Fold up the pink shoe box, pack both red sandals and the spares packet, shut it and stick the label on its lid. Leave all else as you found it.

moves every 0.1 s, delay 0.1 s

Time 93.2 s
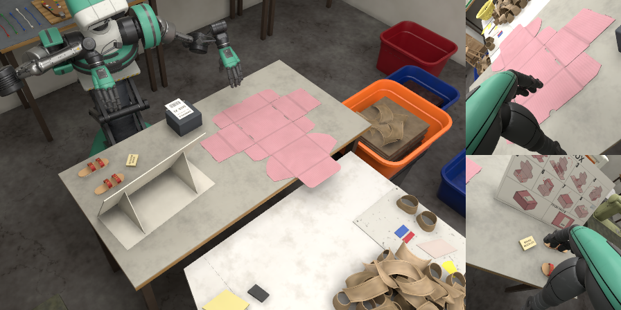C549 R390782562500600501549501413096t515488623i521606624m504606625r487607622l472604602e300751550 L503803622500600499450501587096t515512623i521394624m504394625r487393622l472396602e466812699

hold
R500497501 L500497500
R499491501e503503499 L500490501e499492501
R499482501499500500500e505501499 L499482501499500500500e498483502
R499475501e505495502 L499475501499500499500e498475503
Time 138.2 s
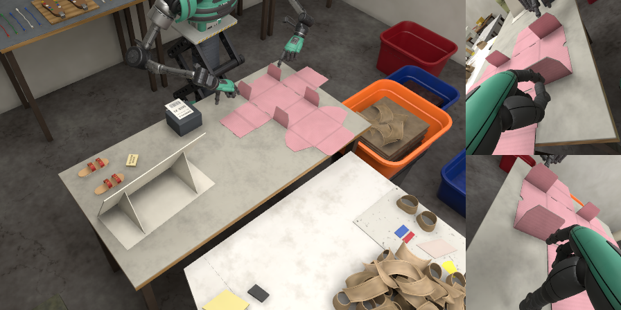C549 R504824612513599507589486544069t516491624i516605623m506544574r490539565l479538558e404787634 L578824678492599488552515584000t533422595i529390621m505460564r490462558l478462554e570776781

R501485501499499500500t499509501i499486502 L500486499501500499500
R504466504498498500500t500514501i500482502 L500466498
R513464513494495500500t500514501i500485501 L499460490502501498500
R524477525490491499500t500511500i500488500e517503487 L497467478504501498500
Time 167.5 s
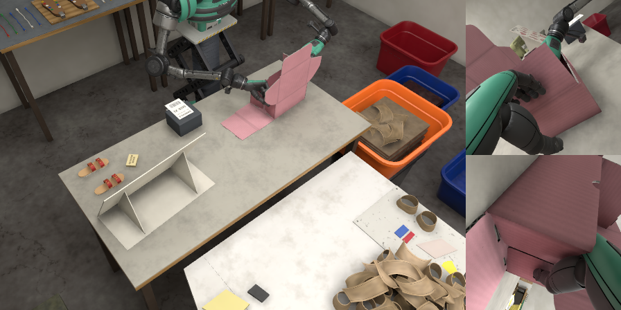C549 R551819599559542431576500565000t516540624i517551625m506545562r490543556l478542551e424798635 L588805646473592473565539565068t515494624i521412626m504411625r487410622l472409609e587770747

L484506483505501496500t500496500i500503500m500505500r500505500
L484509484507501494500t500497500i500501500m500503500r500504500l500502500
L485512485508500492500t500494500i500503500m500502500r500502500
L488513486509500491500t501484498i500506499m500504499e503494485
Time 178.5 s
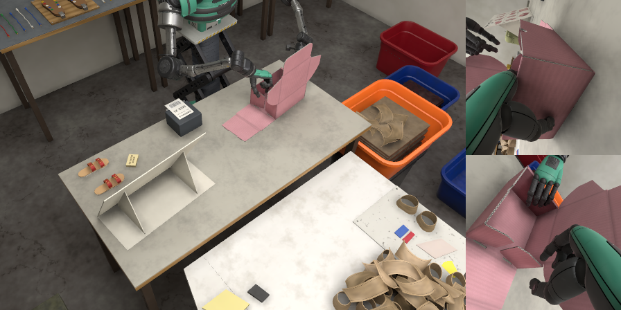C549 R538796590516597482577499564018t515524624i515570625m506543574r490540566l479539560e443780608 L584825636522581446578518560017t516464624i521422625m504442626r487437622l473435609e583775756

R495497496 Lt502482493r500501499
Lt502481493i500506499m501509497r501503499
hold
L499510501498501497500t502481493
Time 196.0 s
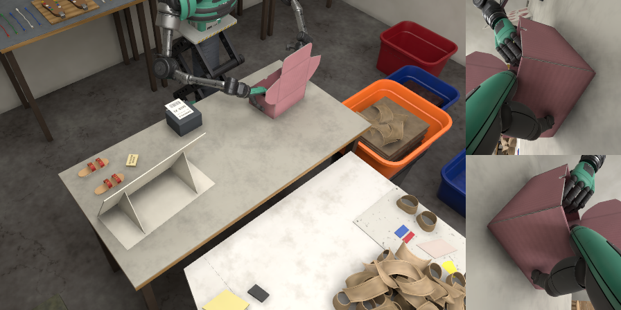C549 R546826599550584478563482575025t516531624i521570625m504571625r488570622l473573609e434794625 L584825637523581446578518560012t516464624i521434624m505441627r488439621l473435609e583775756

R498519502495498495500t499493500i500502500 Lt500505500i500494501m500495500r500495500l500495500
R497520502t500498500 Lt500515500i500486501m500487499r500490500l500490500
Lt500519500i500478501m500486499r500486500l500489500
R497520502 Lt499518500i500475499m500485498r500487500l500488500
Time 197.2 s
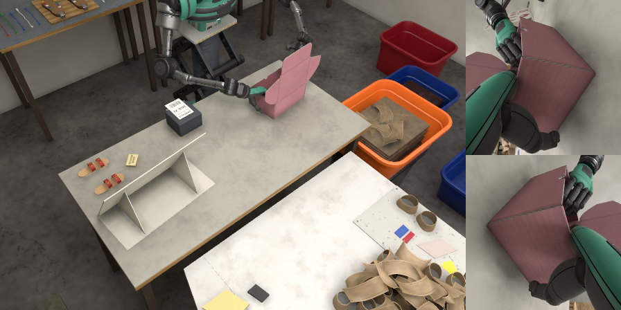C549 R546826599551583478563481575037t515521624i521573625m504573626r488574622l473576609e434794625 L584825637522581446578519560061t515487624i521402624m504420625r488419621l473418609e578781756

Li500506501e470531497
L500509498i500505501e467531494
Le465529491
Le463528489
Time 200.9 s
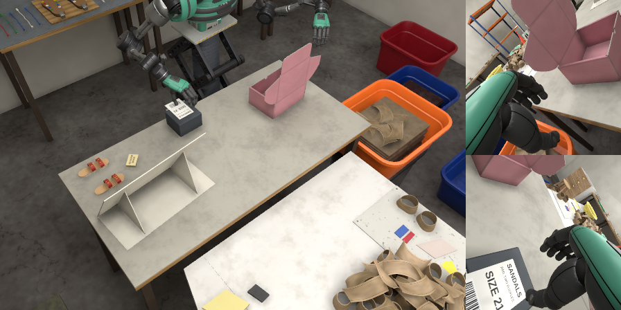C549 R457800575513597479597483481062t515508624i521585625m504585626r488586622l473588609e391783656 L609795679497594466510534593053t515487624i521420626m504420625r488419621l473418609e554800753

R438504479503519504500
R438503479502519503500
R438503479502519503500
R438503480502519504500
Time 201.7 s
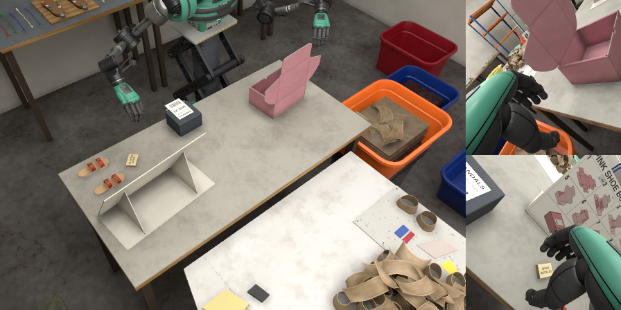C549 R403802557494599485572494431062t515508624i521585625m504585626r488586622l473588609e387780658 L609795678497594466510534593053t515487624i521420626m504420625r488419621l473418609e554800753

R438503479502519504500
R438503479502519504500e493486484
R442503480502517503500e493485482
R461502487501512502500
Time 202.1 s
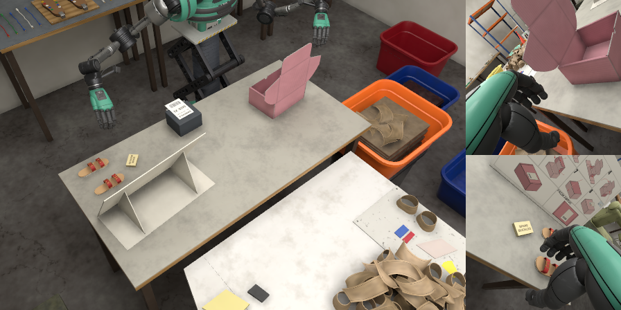C549 R380802550488599490554498416062t515508624i521585625m504585626r488586622l473588609e385776654 L609795678497594466510534593053t515487624i521420626m504420625r488419621l473418609e554800753

R483502495
hold
hold
hold
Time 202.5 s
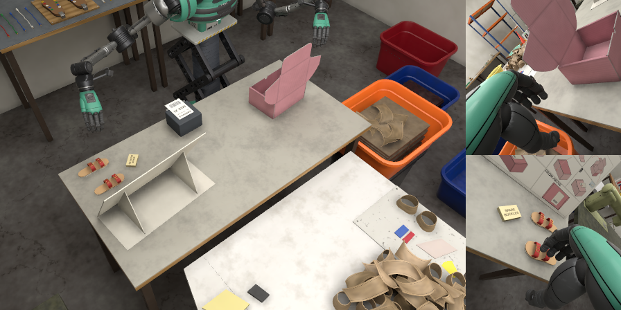C549 R373803547486599492548499412062t515508624i521585625m504585626r488586622l473588609e384773650 L609795678497594466510534593053t515487624i521420626m504420625r488419621l473418609e554800753

R500501500
R499501500
L500499500
hold
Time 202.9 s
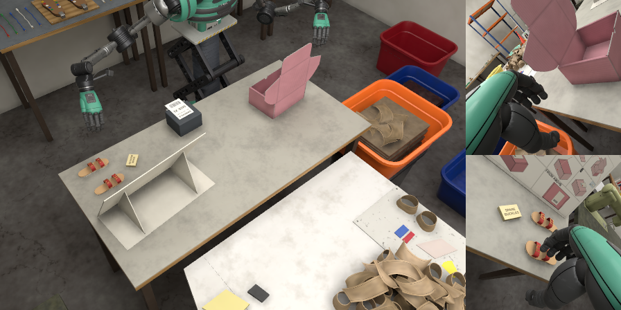C549 R373803548486599491548499412062t515508624i521585625m504585626r488586622l473588609e384773650 L609795678497594466510534593053t515487624i521420626m504420625r488419621l473418609e554800753

hold
hold
B499498501
B497492506
R499500500 B494483512
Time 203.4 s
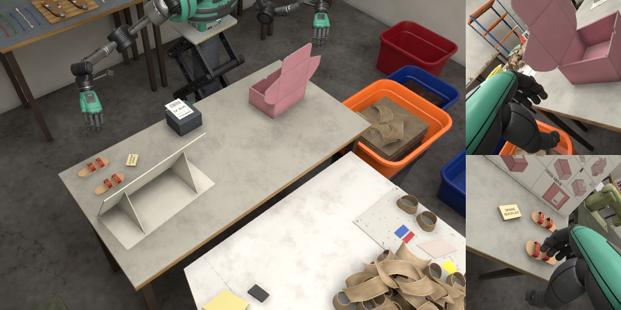C549 R373803547485599491548499412062t515508624i521585625m504585626r488586622l473588609e384773650 L608795679497594466510534593053t515487624i521420626m504420625r488419621l473418609e554800753

B491474519
L496498498 B488467524
B487462528
B486459530
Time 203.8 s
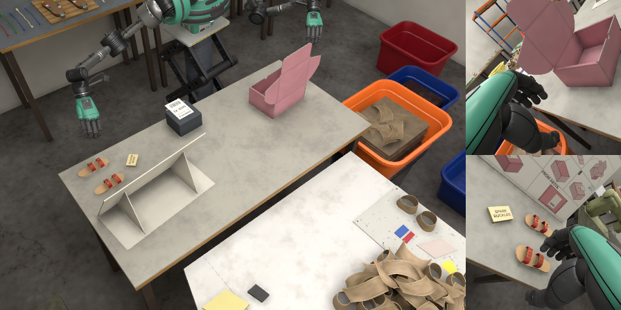C549 R371803536486599491553499415062t515508624i521585625m504585626r488586622l473588609e378773641 L599795681499594466505534594053t515487624i521420626m504420625r488419621l473418609e543800752

B486459530
B487462528
B489468524
B491475519
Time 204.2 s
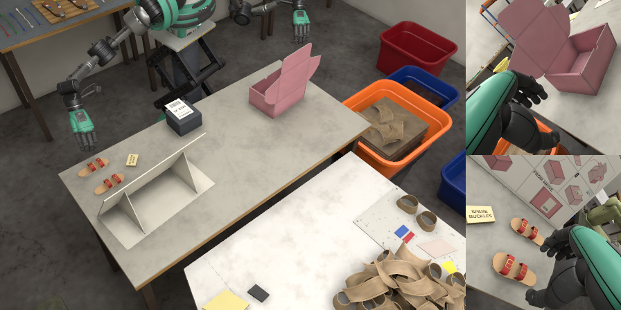C549 R370803520487599490560499420062t515508624i521585625m504585626r488586622l473588609e368773625 L585794683502594466497534594053t515487624i521420626m504420625r488419621l473418609e523800750

B494484512
hold
hold
hold
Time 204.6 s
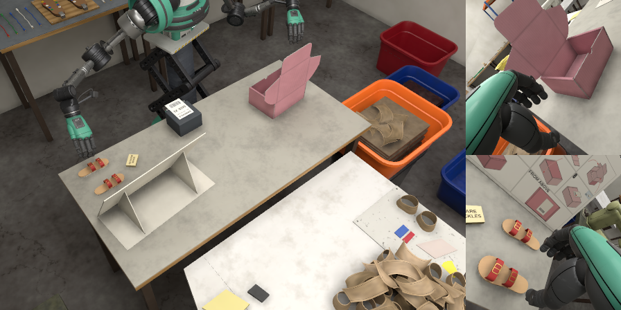C549 R370803515487599489562499422062t515508624i521585625m504585626r488586622l473588609e364773618 L580794684503594466494534594053t515487624i521420626m504420625r488419621l473418609e514800748

R500521502500499501500 B500499500
R497546501500498501500
R496558501
R498552501
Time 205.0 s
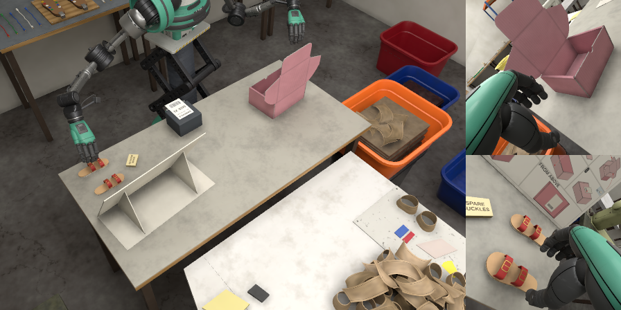C549 R370818515487599489564500423062t515508624i521585625m504585626r488586622l473588609e366777620 L580794684503594466494534594053t515487624i521420626m504420625r488419621l473418609e514800748

R501541502
R501530501
R500517500
hold
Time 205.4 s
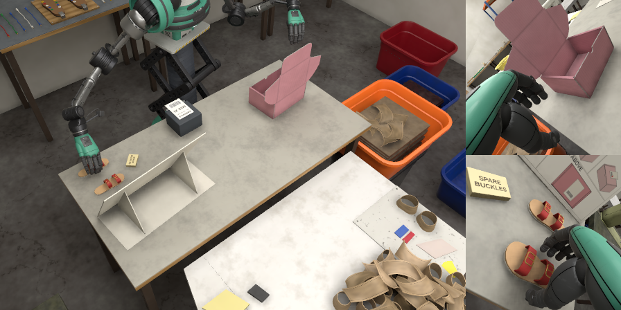C549 R370831515487598489564500423062t515508624i521585625m504585626r488586622l473588609e369781620 L581795684503594466494534594053t515487624i521420626m504420625r488419621l473418609e514800748

hold
hold
hold
hold
R500499500
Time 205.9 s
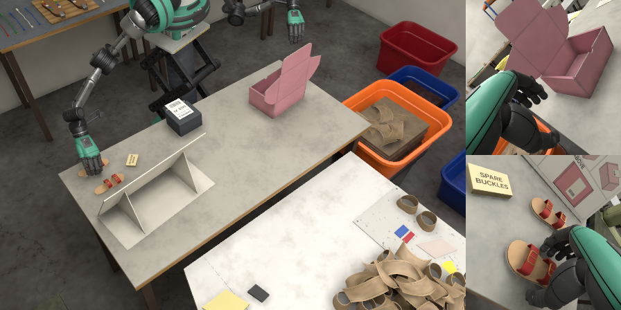C549 R370831515487598489564500423062t515508624i521585625m504585626r488586622l473588609e369781620 L580795684503594466494534594053t515487624i521420626m504420625r488419621l473418609e514800748

R500498500
hold
hold
hold
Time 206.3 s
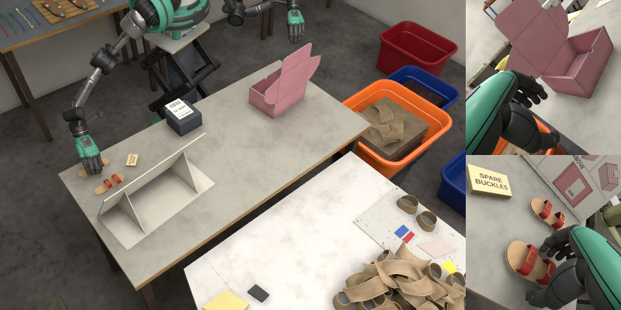C549 R370831515487598489564500423062t515508624i521585625m504585626r488586622l473588609e369781620 L580795684503594466494534594053t515487624i521420626m504420625r488419621l473418609e514800748

R501498500
R501496500
R500496501
hold
hold
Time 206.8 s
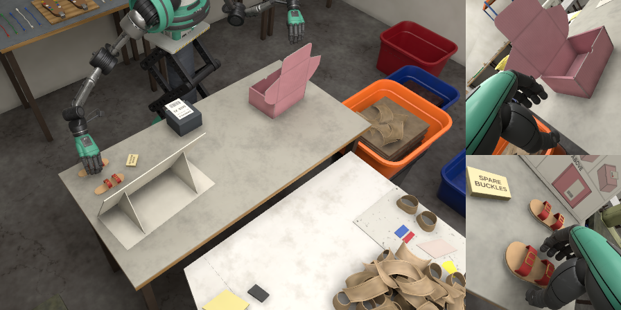C549 R370830515486598489564500423062t515508624i521585625m504585626r488586622l473588609e369781620 L580795684503594466494534594053t515487624i521420626m504420625r488419621l473418609e514800748

hold
Rt500506500i500495500m500495500r500495500l500495500
hold
Ri500495500m500495500r500495500
Rt500504500i500495500m500494499r500495500l499496500
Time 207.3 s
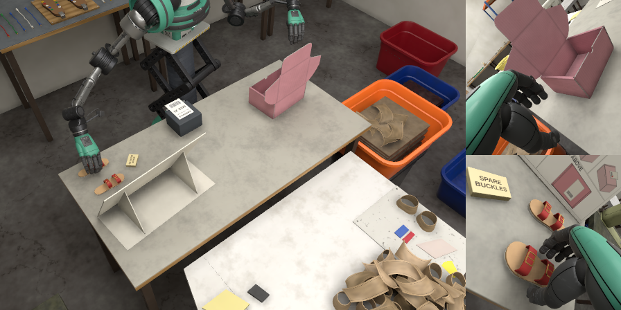C549 R370830516487598489564500423053t515513624i521581625m504581626r488582622l473584609e369781620 L580795684503594466494534594053t515487624i521420626m504420625r488419621l473418609e514800748

Rt500504500i500495500m500494499r500495500l500496500
Rt500504500i500495500m500495500r500495500l500496500
Rt500504500i500495500m500496500r500495500l500496500
Rt500504500i500495500m500496500r500495500l500496500
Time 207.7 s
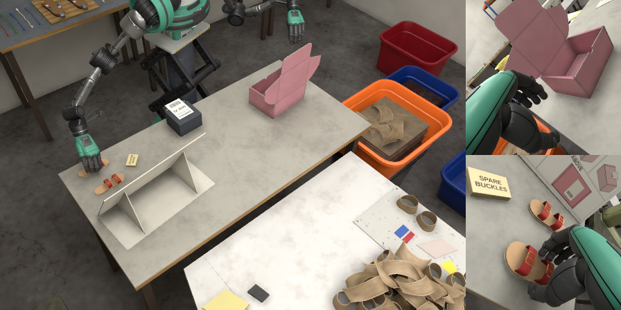C549 R370830516487598489564500423043t515517624i521576625m504575625r488576622l473579609e369781620 L580795684503594466494534594053t515487624i521420626m504420625r488419621l473418609e514800748

Rt500504500i500495500m500495500r500495500l500496500
Rt500504500i500495500m500495500r500495500l500496500
Rt500504500i500495500m500495500r500495500l500495500
Rt500499500i500495500m500501500r500495500
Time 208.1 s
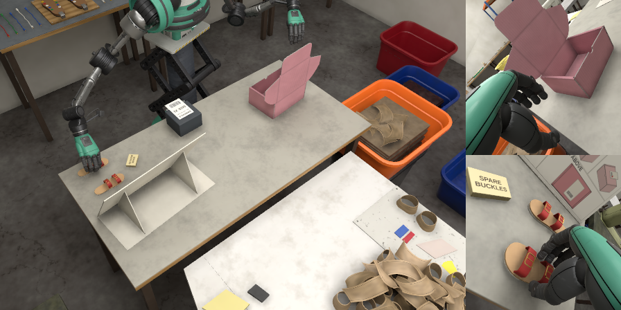C549 R370830516487598489564500423034t515521624i521569625m504570626r488570622l473574609e369781620 L580795684503594466494534594053t515487624i521420626m504420625r488419621l473418609e514800748

Ri500495500r500495500l500495500
Rt500504499i500498499m500498499r500495500l500493500
Rt501513498i500495499m500495499
Rt501520496i500492498m500493499
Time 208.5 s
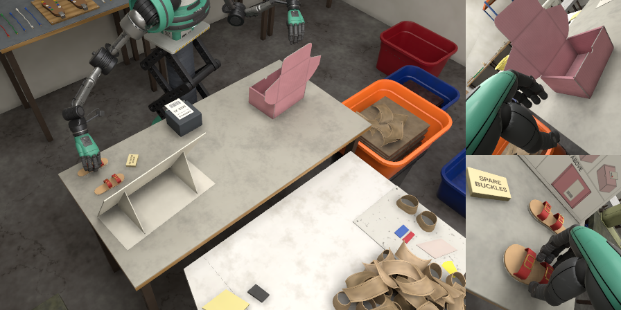C549 R370830516487598489564500423032t515521624i521566625m504570625r488564622l473567609e369781620 L580795684503594466494534594053t515487624i521420626m504420625r488419621l473418609e514800748

Rt501518496i500492498m500495499
Rt501513497i500493498m500495499r500498500l500497500
Rt501509497i500494498m500495499r500496500l500496500
Rt499492504i500502502m500498501r500495500l500495500
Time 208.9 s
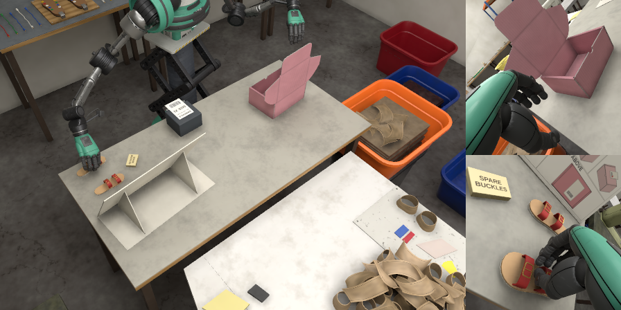C549 R370830516487598489564500423004t516541620i521557623m504563624r488562622l473564609e369781620 L580795684503594466494534594053t515487624i521420626m504420625r488419621l473418609e514800748

Rt498492505i500503503m500498502r500495500l500495500
Rt499493504i500502502m500498501r500495500l500495500
Rt500502501i500497500m500496500r500495500l500495500
Rt500505500i500495500m500495500r500495500l500495500
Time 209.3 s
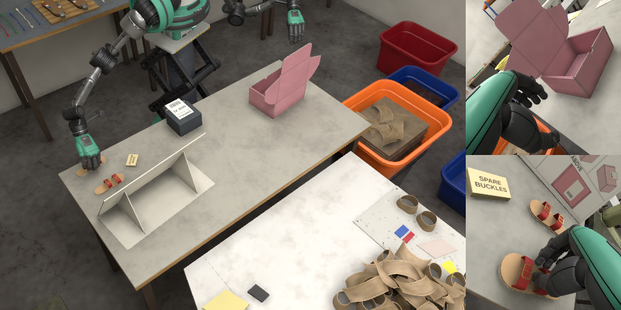C549 R370830516487598489564500423009t515535624i521558625m504560625r488555622l473557609e369781620 L580795684503594466494534594053t515487624i521420626m504420625r488419621l473418609e514800748

R500499500t500496500i500505500m500503500r500508500l500506500
R500494500t500487500i500512500m499511499r500516500l500513500
R499488500t500480500i500517500m499518499r500521500l499517500
R496485500500497500500t500481500i500518500m500517500r500519500l500518500
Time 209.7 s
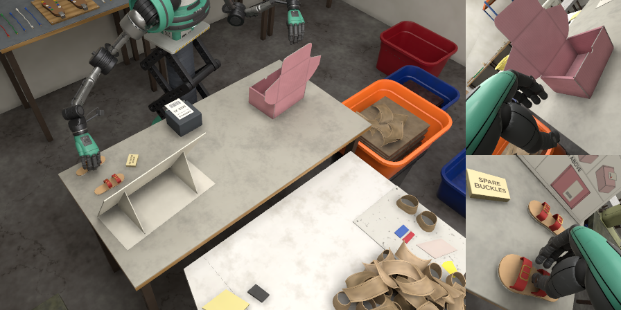C549 R370827516486598489564500423027t515526625i521567625m504568625r488567622l473567610e368780620 L580795684503594466494534594053t515487624i521420626m504420625r488419621l473418609e514800748

R492484501500494500500t500483500i500518500m500517500r500513500l499518500
R489483501500492500500t500487500i500514500m500512500r500514500l501515500
R488485501500492499500m500508500
R492490500500494499500
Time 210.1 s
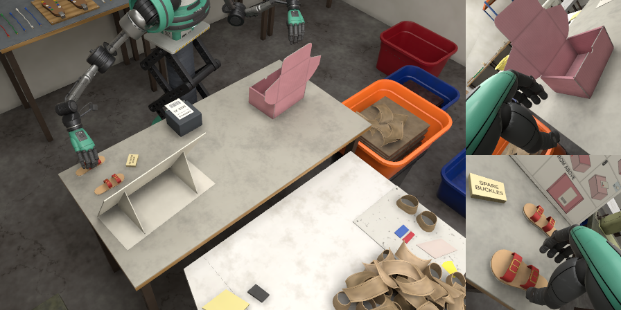C549 R367822516488598488570500429060t515509625i521584625m504585625r488583622l472586610e367778619 L580795684503594466494534594053t515487624i521420626m504420625r488419621l473418609e514800748

Rl500502499
hold
hold
hold
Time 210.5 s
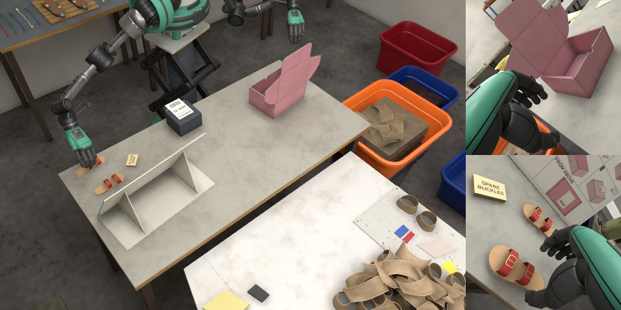C549 R365820516489599487573499431065t515507625i521586625m504587625r488587622l473589609e366776618 L580795684503594466494534594053t515487624i521420626m504420625r488419621l473418609e514800748

hold
R500501500
R499501500
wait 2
R500502500
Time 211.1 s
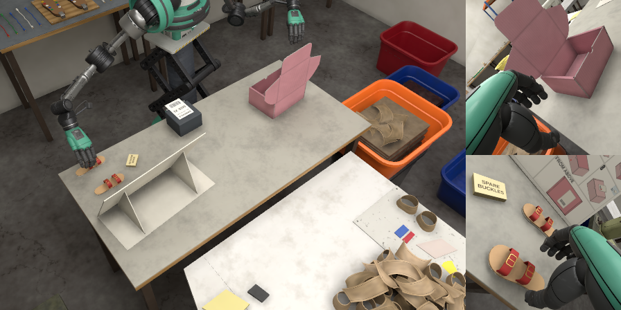C549 R365820516489599487573499431065t515507625i521586625m504587625r488587622l473589609e366776618 L580795684503594466494534594053t515487624i521420626m504420625r488419621l473418609e514800748

R498515502500499501500
R497528503500497501500
R498529502501497500500
R499521501
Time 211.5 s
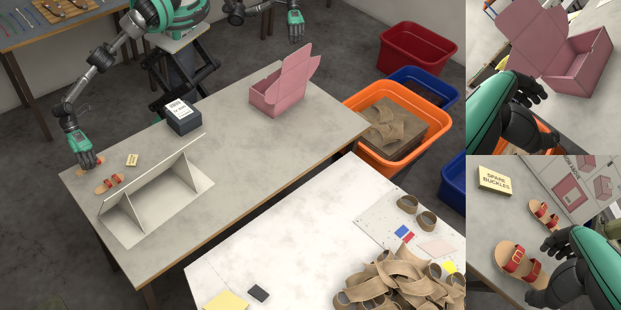C549 R364826516488598487574500433065t515507625i521586625m504587625r488587622l473589609e367778618 L580795684503594466494534594053t515487624i521420626m504420625r488419621l473418609e514800748

R500511500
hold
Ri500501500
hold
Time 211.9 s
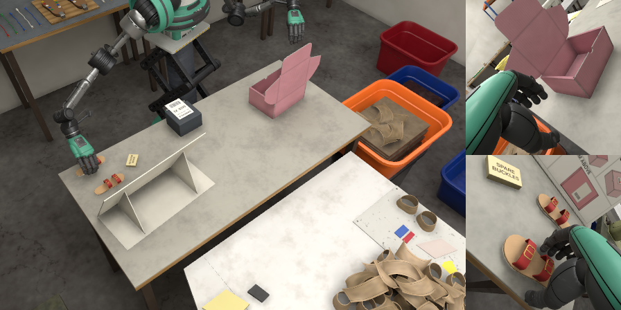C549 R364832517489599487575500433065t515507625i521586625m504587625r488587622l473589609e369779617 L580795684503594466494534594053t515487624i521420626m504420625r488419621l473418609e514800748

Rt500502500i500497500m500497500r500498500l500496500
Rt500505500i500495500m500495500r500496500l500493500
Rr500496500
Rt500504500i500495500m500495500r500495500l500494500
Rt500504500i500495500m500495500r500495500l500493500
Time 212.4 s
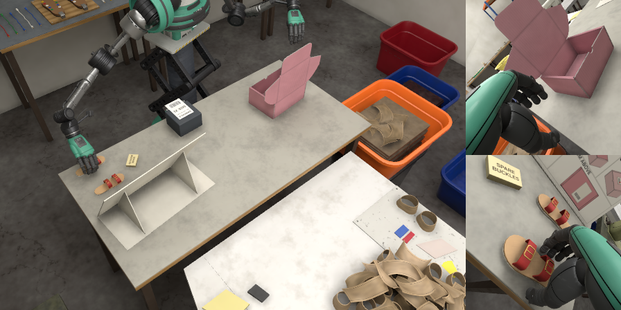C549 R364832517489599487575500433057t515511625i521583625m504582625r488584622l473582609e369779617 L581795684503594466494534594053t515487624i521420626m504420625r488419621l473418609e514800748

Rt500504500i500495500m500495500r500495500l500493500
Rt500504500i500495500m500495500r500495500l500494500
Rt500504500i500495500m500495500r500495500l500494500
Rt500504500i500495500m500495500r500495500l500494500
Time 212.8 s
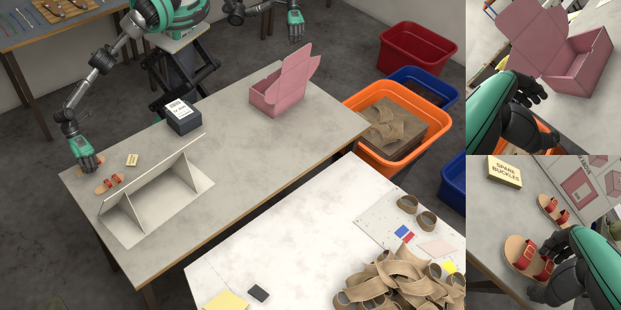C549 R364832517489599487575500433048t515515625i521579625m504576625r488577622l473574609e369779617 L580795684503594466494534594053t515487624i521420626m504420625r488419621l473418609e514800748

Rt500504500i501495500m500495500r500494500l500495500
Rt500505500i501495500m500495500r500494500l500495500
Rt499500500i500495500m501500500r500494500l500496500
Ri500495500m500501500r500494500l500496500
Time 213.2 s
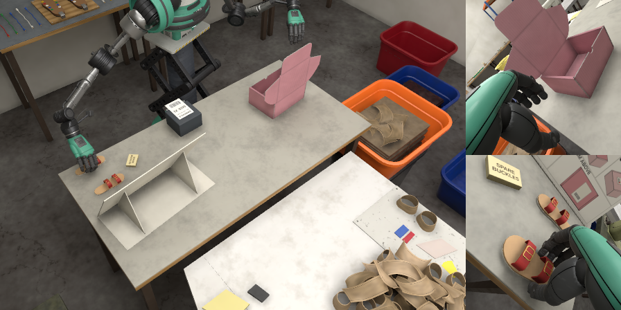C549 R364832517489599487575500433041t515518625i521575626m504572626r488569622l473567609e369779617 L580795684503594466494534594053t515487624i521420626m504420625r488419621l473418609e514800748

Rt500502500i500499500m500499500r500498500l500501500
Rt501511498i500496499m500496499l500504500
Rt502519496i500493498m500494498
Rt502522495i500489498m500493498
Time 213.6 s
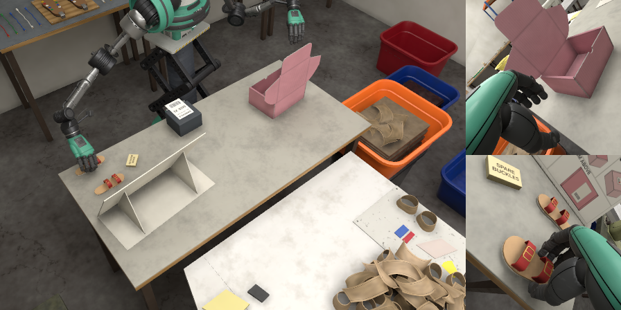C549 R364832517489599487575500433037t515521624i521575625m504571625r488567622l473569609e369779617 L580795684503594466494534594053t515487624i521420626m504420625r488419621l473418609e514800748

hold
Ri500488498m500493498r500499500l500499500
Rm500492498
hold
R500498500
R500485500
R500468500
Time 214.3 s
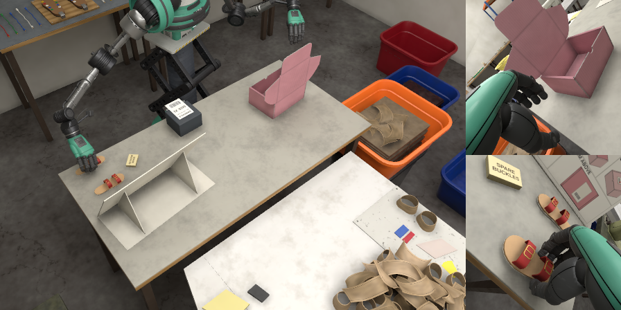C549 R364831517489599487575500433033t515523624i521573625m504570625r488566622l473568609e369779617 L580795684503594466494534594053t515487624i521420626m504420625r488419621l473418609e514800748

R501451500t502517496i499488498m501494499r500498500l499498500
R505443502499499500500
R516449506500497499500
R527463512500495499500t501518495i499487497m500493498
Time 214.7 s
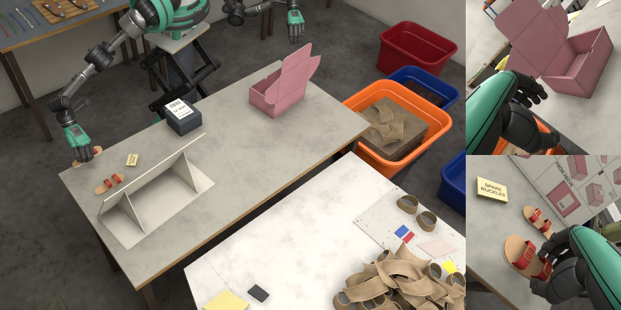C549 R365811517489598486575500434029t516526624i521570625m504569625r488565622l472567609e364774618 L580795684503594466494534594053t515487624i521420626m504420625r488419621l473418609e514800748

R541480518500492499500t501517495m500491497r500498500l500498500
R551492523500490499500e499507515
R557498526501488498500e500508515
R558499526501488498500e502508513
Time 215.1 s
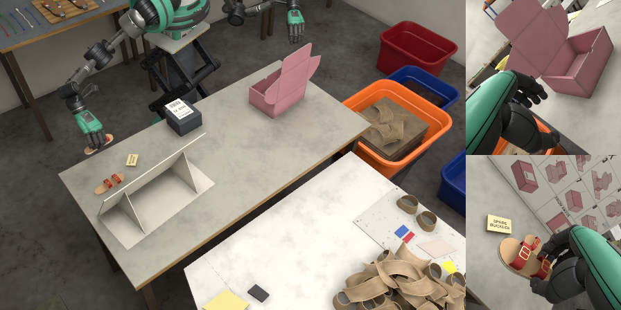C549 R380804524491599485581499442028t515526624i520570625m504568626r488563622l472565609e364776623 L580795684503594466494534594053t515487624i521420626m504420625r488419621l473418609e514800748

R559500526500488498500e504509510
R560500526500488497500e504508507
R560501526501488497500
R560499526501488498500
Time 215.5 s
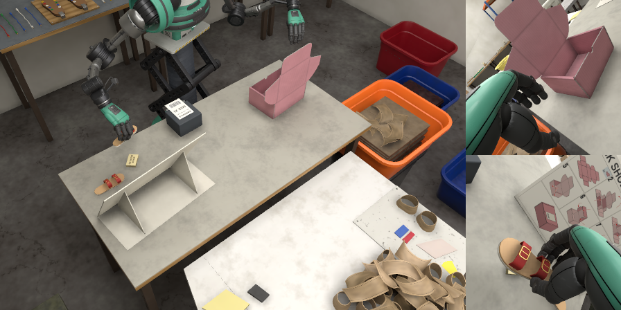C549 R408804536496599485591497459028t515526624i520570625m504568626r488563622l472565609e365780627 L580795684503594466494534594053t515487624i521420626m504420625r488419621l473418609e514800748

R560499526500488498500
R559500526500488498500
R559500526500489497500
R560499526500489497500
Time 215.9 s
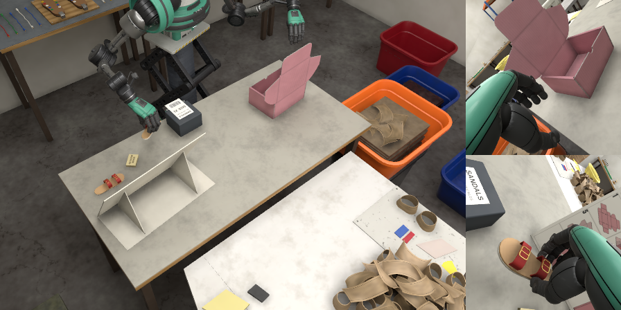C549 R429803546500599485596496472028t515526624i520570625m504568626r488563622l472565609e367781626 L580795684503594466494534594053t515487624i521420626m504420625r488419621l473418609e514800748

R560499526501488498500
R560499525501488498500
R559499526500488498500
R559499527500488497500
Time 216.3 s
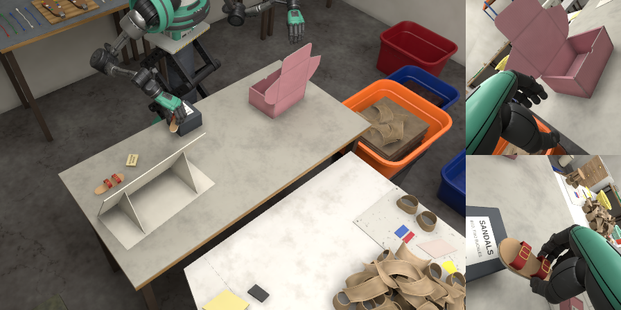C549 R454803557505599486599493488028t515526624i520570625m504568626r488563622l472565609e370781618 L580795684503594466494534594053t515487624i521420626m504420625r488419621l473418609e514800748

R558499528500488497500t500517496m500491497
R558499529500488498500
R557499531500488498500
R556499532500488497500
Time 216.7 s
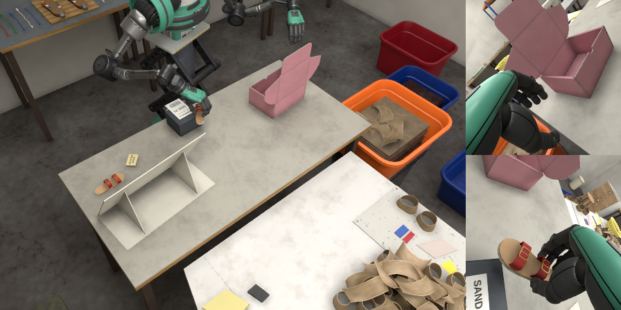C549 R481803570510599487599491508028t515526624i520569625m504568625r488563622l472565609e380779601 L580795684503594466494534594053t515487624i521420626m504420625r488419621l473418609e514800748

R555499533500488497500e537504475
R555499534500488497500e545510481
R556499535501487497500e551515488
R556499534501487497500e555517494
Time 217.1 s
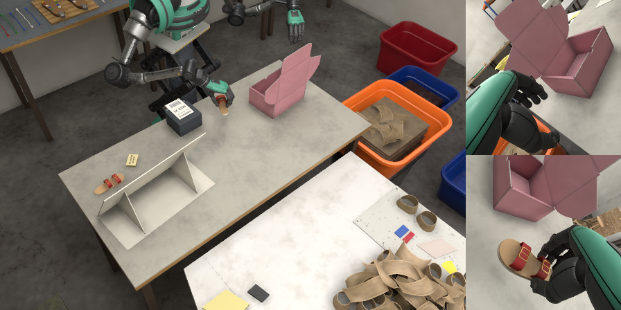C549 R501803582514598489597489523028t514526624i520569625m503568625r488563622l472565609e392781594 L580795684503594466494534594053t515487624i521420626m504420625r488419621l473418609e514800748

R556499534500487497500e557516499
R555499535500488498500e558513503
R555499535500488498500e558509506
R556499535500487497500e558505509
